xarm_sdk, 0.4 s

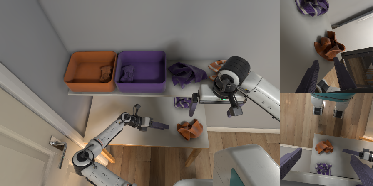R 373 13 1254, 0 0 -100, 0 100 0, 128. L 460 174 859, 6 -83 -55, -19 -55 81, 39. Base. Camera 61 202 1923, 51 11 -86, 6 -99 -8
right.set_servo_cartesian([372.6, 13.2, 1254.4, -180.0, 0.1, -180.0])
right.set_gripper_position(850)
left.set_servo_cartesian([459.8, 173.8, 859.1, 124.2, -11.3, -3.3])
left.set_gripper_position(257)
base.move(0.0, 0.0, 0.0)

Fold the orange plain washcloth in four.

right.set_servo_cartesian([372.5, 13.1, 1254.5, -180.0, 0.0, -180.0])
left.set_servo_cartesian([464.2, 151.9, 835.4, 120.6, -10.1, -5.8])
base.move(0.1, 0.0, 0.0)
